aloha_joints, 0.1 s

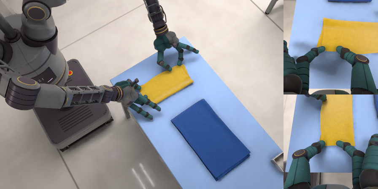R joints -21 83 17 92 -1 -1 23, 504 467 817, -1 61 -79, 100 1 -1, 44, tips 0 -38 232, 37 158 212, 0 35 235, -37 164 206. L joints 64 46 -8 103 -86 -34 111, 460 746 818, 61 -1 -79, 1 -100 2, 44, tips 0 37 232, 37 -164 207, 0 -35 235, -37 -164 207. Torso joints 213. Camera 1093 176 2396, -34 17 -93, 54 84 -5
[1.117, 0.808, -0.148, 1.797, -1.495, -0.598, 1.941, 0.22, 0.000, 0.037, 0.232, 0.037, -0.164, 0.207, 0.000, -0.035, 0.235, -0.037, -0.164, 0.207, -0.358, 1.445, 0.298, 1.607, -0.025, -0.017, 0.404, 0.22, 0.000, -0.038, 0.232, 0.037, 0.158, 0.212, 0.000, 0.035, 0.235, -0.037, 0.164, 0.206, 0.213]

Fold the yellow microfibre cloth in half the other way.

[1.116, 0.834, -0.145, 1.780, -1.474, -0.590, 1.921, 0.22, 0.000, 0.037, 0.231, 0.037, -0.164, 0.207, 0.000, -0.035, 0.235, -0.037, -0.165, 0.206, -0.352, 1.473, 0.299, 1.590, -0.031, -0.035, 0.397, 0.22, 0.000, -0.038, 0.231, 0.037, 0.162, 0.208, 0.000, 0.034, 0.235, -0.037, 0.165, 0.206, 0.213]
